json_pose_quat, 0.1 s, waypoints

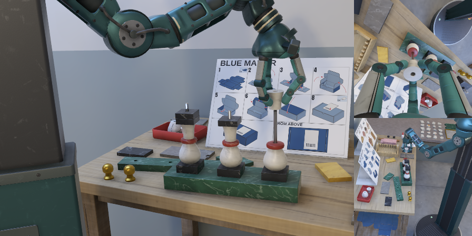R 96 -548 229, 0 0 -100, 55 84 0, 26, tips 0 -22 151, 18 10 152, -18 11 151. Base. Camera -714 -151 428, 95 -20 -25, -22 -97 -6
{"arm": {"position": [0.096, -0.548, 0.229], "rotation": [0.002, 0.286, 0.958, 0.002], "gripper": 0.026, "thumb": [0.000, -0.022, 0.151], "index": [0.018, 0.010, 0.152], "middle": [-0.018, 0.011, 0.151]}, "base": [0.000, 0.000, 0.000]}

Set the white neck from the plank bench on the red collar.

{"arm": {"position": [0.096, -0.548, 0.175], "rotation": [0.000, 0.289, 0.957, 0.004], "gripper": 0.011, "thumb": [0.000, -0.009, 0.146], "index": [0.002, -0.002, 0.143], "middle": [-0.003, 0.001, 0.142]}}
